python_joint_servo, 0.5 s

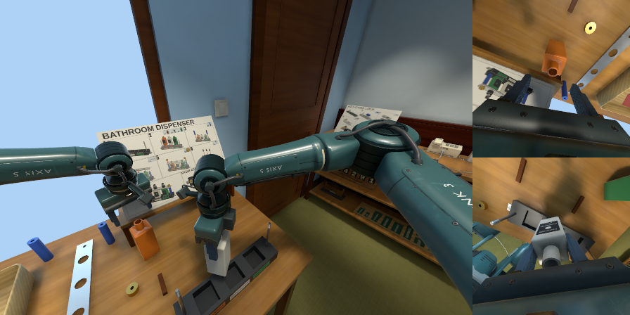R joints 104 14 -101 104 -80 80 17, 379 10 173, 1 0 -100, 95 -32 1, 52. L joints 117 46 -121 104 -89 76 97, 498 261 182, 19 16 -97, -68 73 -2, 78. Torso joints 388. Base. Camera 120 -10 546, 88 -9 -46, -11 -99 0
right.servo_j([1.811, 0.240, -1.764, 1.823, -1.389, 1.389, 0.297])
right.gripper.move(0.052)
left.servo_j([2.036, 0.806, -2.117, 1.811, -1.561, 1.320, 1.699])
left.gripper.move(0.078)
torso.move(0.388)
base.move(0.000, 0.000, 0.000)

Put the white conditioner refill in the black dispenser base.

right.servo_j([1.794, 0.344, -1.791, 1.936, -1.430, 1.370, 0.043])
right.gripper.move(0.042)
left.servo_j([2.033, 0.806, -2.118, 1.811, -1.563, 1.317, 1.700])
torso.move(0.390)
